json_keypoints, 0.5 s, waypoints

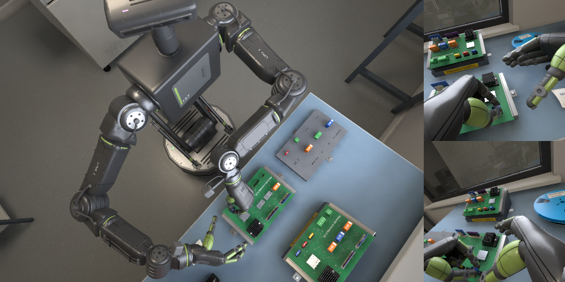R 498 -282 104, -2 85 -53, 100 3 1, 96, tips 15 -12 123, 21 106 124, 4 106 125, -13 107 122, -28 104 102. L 464 -221 60, 5 -44 -90, -99 -10 -1, 0, tips 15 -40 124, 17 -55 126, 6 -45 63, -10 -42 56, -22 -42 51. Base. Camera 433 -226 842, -23 17 -96, 74 67 -6
{"right": {"points": [500.0, -384.3, 166.7, 439.8, -283.6, 103.4, 555.8, -280.7, 104.1], "thumb": [14.9, -12.0, 123.1], "index": [21.1, 105.6, 124.2], "middle": [4.0, 106.3, 125.3], "ring": [-12.5, 106.7, 121.6], "little": [-28.1, 104.4, 102.2]}, "left": {"points": [458.1, -169.0, 167.9, 454.4, -222.4, 60.0, 474.3, -220.3, 60.2], "thumb": [15.5, -40.1, 123.8], "index": [17.1, -54.9, 125.5], "middle": [6.4, -44.9, 63.0], "ring": [-10.4, -42.0, 56.2], "little": [-22.0, -41.9, 50.9]}, "base": [0.0, 0.0, 0.000]}

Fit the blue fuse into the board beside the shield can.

{"right": {"points": [500.1, -384.4, 166.7, 439.9, -283.7, 103.3, 555.8, -280.8, 104.0]}, "left": {"points": [453.6, -169.1, 163.3, 453.8, -221.4, 54.9, 473.7, -219.3, 55.7], "thumb": [17.7, -48.1, 120.9], "index": [17.7, -46.6, 122.6], "middle": [6.4, -45.0, 63.1], "ring": [-10.6, -42.2, 56.1], "little": [-21.4, -41.5, 51.2]}}
